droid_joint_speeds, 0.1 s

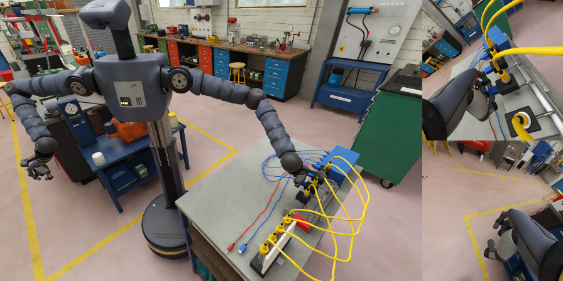R joints -13 87 -34 126 29 -81 152, 293 -480 122, 11 3 -99, -4 -100 -4, 17, tips 17 25 106, 17 69 108, 6 43 74, -10 40 66, -21 40 59. L joints 10 76 -32 66 52 -85 134, 302 745 129, 6 9 -99, 79 -62 -1, 0, tips 15 -37 105, 18 -65 109, 6 -32 86, -10 -43 56, -22 -41 51. Torso joints 894. Base. Camera 900 413 807, -81 -7 -59, -6 100 -4

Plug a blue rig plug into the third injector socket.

[0.01, -0.01, 0.00, -0.01, 0.00, 0.00, -0.01, 0.83, 0.000, 0.000, 0.000, 0.000, 0.000, 0.000, 0.000, 0.000, 0.000, 0.000, 0.000, 0.000, 0.000, 0.000, 0.000, 0.01, -0.01, 0.00, 0.00, -0.01, -0.01, 0.00, 1.00, -0.020, 0.111, 0.080, -0.025, -0.155, 0.100, 0.000, 0.000, 0.000, 0.000, 0.000, 0.000, 0.000, 0.000, 0.000, 0.000, -0.001, 0.000, 0.01]
